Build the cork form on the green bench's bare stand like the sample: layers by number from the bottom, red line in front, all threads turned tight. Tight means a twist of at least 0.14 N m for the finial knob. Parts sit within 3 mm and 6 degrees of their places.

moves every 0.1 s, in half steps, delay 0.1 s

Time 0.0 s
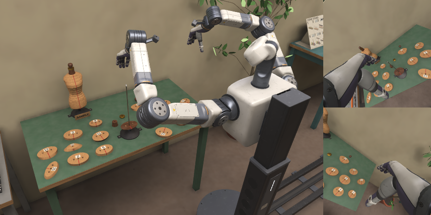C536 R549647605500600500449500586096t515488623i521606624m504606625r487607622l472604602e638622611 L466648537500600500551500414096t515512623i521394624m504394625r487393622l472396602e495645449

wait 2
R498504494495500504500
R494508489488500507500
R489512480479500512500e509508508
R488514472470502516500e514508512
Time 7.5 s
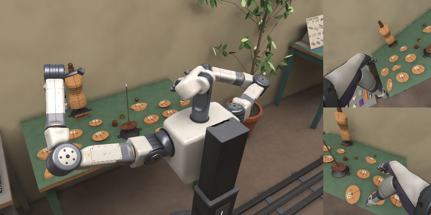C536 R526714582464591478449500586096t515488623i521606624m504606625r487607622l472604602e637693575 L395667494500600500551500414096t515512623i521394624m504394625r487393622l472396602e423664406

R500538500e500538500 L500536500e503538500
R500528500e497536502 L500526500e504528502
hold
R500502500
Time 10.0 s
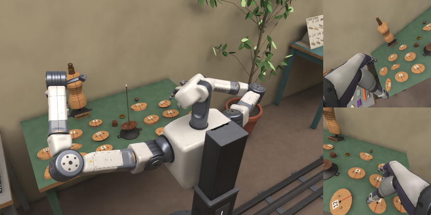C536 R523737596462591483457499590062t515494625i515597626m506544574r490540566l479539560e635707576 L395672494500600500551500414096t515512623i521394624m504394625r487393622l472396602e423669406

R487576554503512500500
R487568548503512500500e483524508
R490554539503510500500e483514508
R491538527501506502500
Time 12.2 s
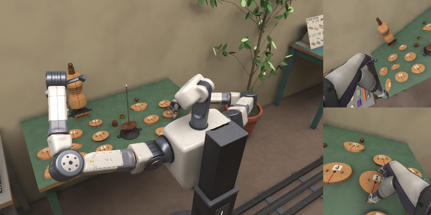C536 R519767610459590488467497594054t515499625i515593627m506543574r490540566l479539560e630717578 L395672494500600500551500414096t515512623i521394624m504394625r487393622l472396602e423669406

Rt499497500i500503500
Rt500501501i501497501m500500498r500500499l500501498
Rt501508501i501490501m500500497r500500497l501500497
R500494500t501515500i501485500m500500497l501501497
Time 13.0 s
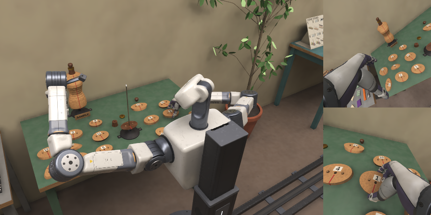C536 R519763610459590488467497594049t515503625i515591626m506544569r490540561l479540555e630715578 L395672494500600500551500414096t515512623i521394624m504394625r487393622l472396602e423669406

R470422478i500487501m500500497l500500498
R455412469500496500500e463472524
R447408463500494500500t501513500m500500497r500501498l500501498
R447406463
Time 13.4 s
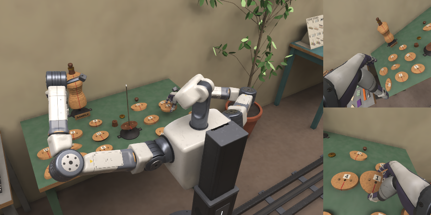C536 R513747605459590487465497594050t515502625i515591626m506544566r490540559l478540553e624710582 L395672494500600500551500414096t515512623i521394624m504394625r487393622l472396602e423669406

R449408461499496498500
R447408463500496500500m500501498r500501499l500501499
R449410464500494500500e433458522
R449410464500494500500e434454519
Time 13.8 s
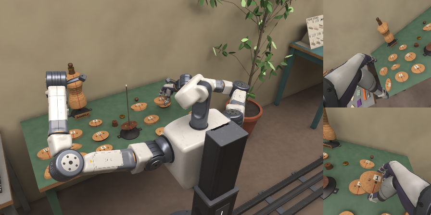C536 R502728597460590486462497592050t515502625i515591626m506544563r490541557l478541552e611704587 L395672494500600500551500414096t515512623i521394624m504394625r487393622l472396602e423669406

R447408463500494500500r500501499e433450515
R446408461
R449410461500496500500
R450408463500496500500
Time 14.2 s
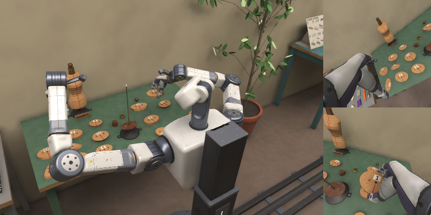C536 R492710590461591485459498591050t515502625i515591626m506545563r490542556l478542551e597694590 L395672494500600500551500414096t515512623i521394624m504394625r487393622l472396602e424669407

R449408464500494500500
R447408463
R447408463500496500500
R447408463500496500500e434434481
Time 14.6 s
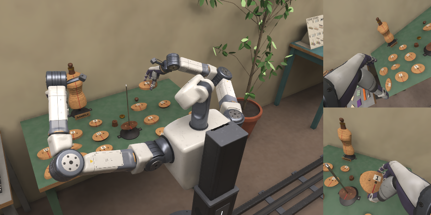C536 R481691582461591483456498590050t515502625i515591626m506545563r490542556l478542551e582683589 L395672494500600500551500414096t515512623i521394624m504394625r487393622l472396602e423669407

R447408463501494502500
R444418458501494502500
R436434451500494500500
R429466449500494500500
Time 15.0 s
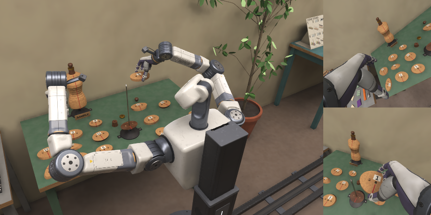C536 R470674574462591482452497588050t515502625i515591626m506545563r490542556l478542551e568671583 L395672494500600500551500414096t515512623i521394624m504394625r487393622l472396602e423669406

R432508452500494500500
R443534461
R462540474501498502500
R480528485
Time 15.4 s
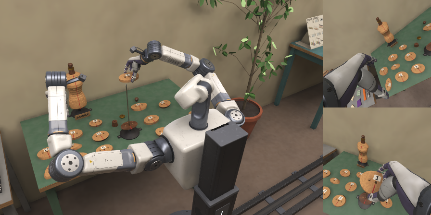C536 R457675565463591481449498586050t515502625i515591626m506545563r490542556l478542551e557671580 L395672494500600500551500414096t515512623i521394624m504394625r487393622l472396602e423669406

R492514493
hold
hold
hold
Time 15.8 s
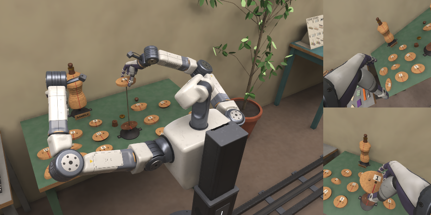C536 R456678564462591481449497586050t515502625i515591626m506545563r490542556l478542551e556672580 L395672494500600500551500414096t515512623i521394624m504394625r487393622l472396602e423669406

R500502500
R500506500t499514500r499501500
R499508498e503498500
R499510498
R499510498
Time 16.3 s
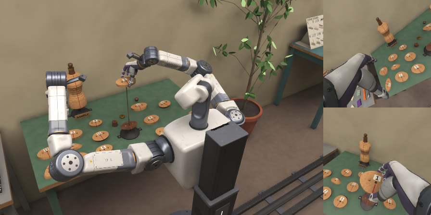C536 R455679564462591481449497586050t514502625i515591626m506545563r490543556l478542551e557672580 L395672494500600500551500414096t515512623i521394624m504394625r487393622l472396602e423669406

R500510500
R501510502
R501510502t502513500
R500508500
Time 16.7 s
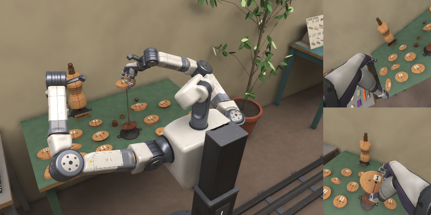C536 R455681564462591481449497586050t514502625i515591626m506545563r490543556l478542551e557673580 L395672494500600500551500414096t515512623i521394624m504394625r487393622l472396602e423669406

hold
hold
hold
R500524500
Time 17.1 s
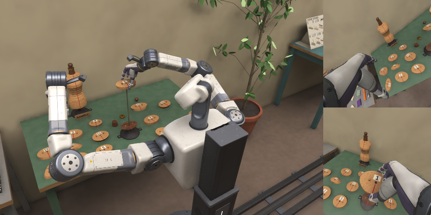C536 R455682564462591481449497586050t515502624i515591626m506545563r490543556l478542551e557673580 L395672494500600500551500414096t515512623i521394624m504394625r487393622l472396602e423669406

R500550500
R500580500
R500592503e511546517
R500604500e514552517
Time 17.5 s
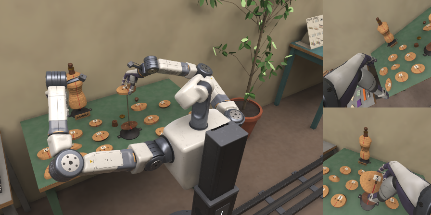C536 R455696564462591481449497586050t515502624i515591626m506545563r490543556l478542551e559681583 L395672494500600500551500414096t515512623i521394624m504394625r487393622l472396602e423669406

R500606500e511552514
R502610499499500498500
R500608500
R500608500
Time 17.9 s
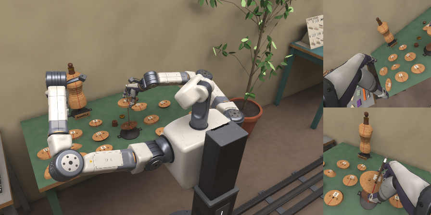C536 R455718564463591481449498586050t515502624i515591626m506545563r490543556l478542551e561693586 L395672494500600500551500414096t515512623i521394624m504394625r487393622l472396602e423669406

R500606500
R500606500e507556502
R500602500e508554501
R500588500e507546499
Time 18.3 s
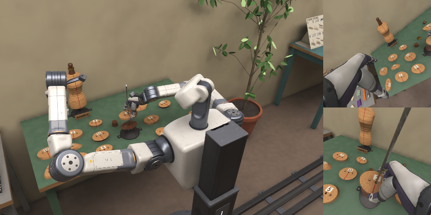C536 R455739564463591481449498586050t515502624i515591626m506545563r490543556l478542551e562704586 L395672494500600500551500414096t515512623i521394624m504394625r487393622l472396602e423669406

R502570499e503538498
R500546500e504524499
R500528500e502516499
R500516500e502512499
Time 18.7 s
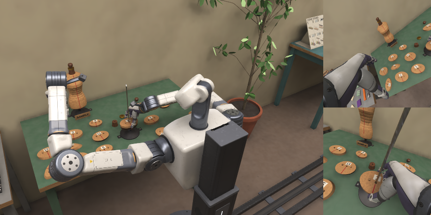C536 R455750564463591481449498586050t515502624i515591626m506545563r490543556l478542551e562710586 L395672494500600500551500414096t515512623i521394624m504394625r487393622l472396602e423669406

R500514500e503506500
R500510500
Rt499513501
hold
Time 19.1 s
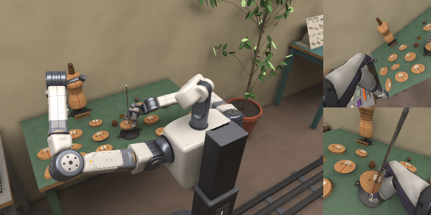C536 R455752564463591481449497586050t515502625i515591626m506545563r490543556l478542551e562711586 L395672494500600500551500414096t515512623i521394624m504394625r487393622l472396602e423669406

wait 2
Lm500501500
Li498500500m500515500r500508501l500501501
Li496500500m500547485r500538496l502520507
Li495500500m501555465r502563471l505552498
Lm502542453r502554450l507563471
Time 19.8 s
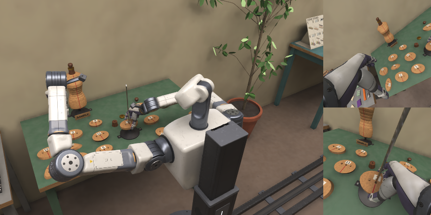C536 R455752564463591481449498586050t515502625i515591626m506545563r490543556l478542551e562711586 L395672494500600500551500414086t515512623i518395624m504427619r487418621l473408607e423669406

Li498500500m502518464r502527451l505542452
Lr501505472
Lm501502494l500500482
hold
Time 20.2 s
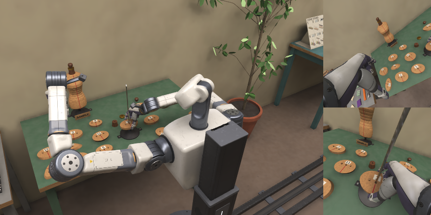C536 R455752564463591481449498586050t515502625i515591626m506545563r490543556l478542551e562711586 L395672494500600500551500414072t515512623i516395624m506456575r490460567l478461562e423669406

Rt500507500i500494500 L498508504502502496500t500496501i500504501m500500499r500500498l501500498
Rt500499500i500499500 L495520509505504491500t500481504i500519504m500500498r500500497l501500497
Rt500498500i500502500 L491546515507506487500t500490503i500510503m500500499r500500499l500499499
Rt500496500i500504500 L490576516509508485500t500501500i500498500m500500501
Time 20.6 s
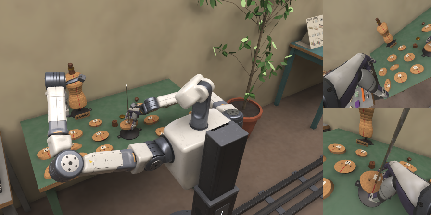C536 R455752564463591481449498586052t515501625i515592626m506545563r490543556l478542551e562711586 L394675495504600502550500413056t515502626i516406627m506456573r490460565l479461559e422673407

R500496500t500496500 L492600516509508485500m500500501
R503488500m500500501 L494610515509506485500
R511476507t500497500i500502500m500499505r500500503l500500503 L494612515507506487500
R521462514t500498500i500502500m500498507r500500504l501498505 L493612513509506488500
